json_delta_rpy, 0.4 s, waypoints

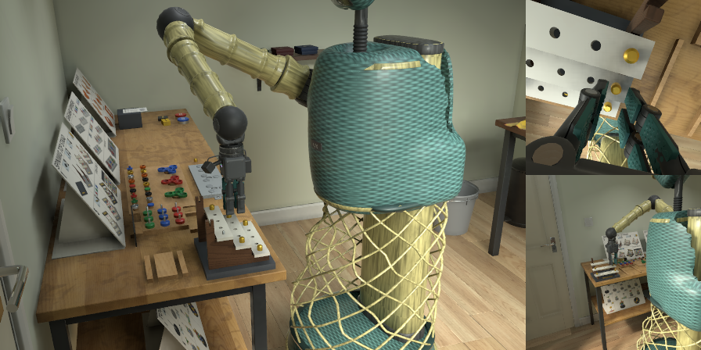R 533 121 112, 0 -1 -100, -18 -98 1, 25. Base. Camera 1031 1366 711, -40 -84 -36, -90 44 -3

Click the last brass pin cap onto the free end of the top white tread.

{"arm": {"position": {"x": 2.2, "y": -52.2, "z": 38.3}, "rotation": {"roll": -0.4, "pitch": -3.0, "yaw": -9.9}, "grip": 0.27}, "base": {"forward": 0.0, "left": 0.0, "turn_left": -0.1}}
